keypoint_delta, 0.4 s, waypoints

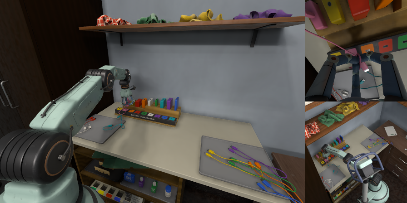R -199 459 993, 2 99 12, 37 10 -92, 2, tips 0 -1 132, 12 8 133, -11 5 131. Base. Camera 551, 0 40 92, 100 0 0

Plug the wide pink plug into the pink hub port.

R496484471490489533486495543t500504496i494496496m504498498 B500500500
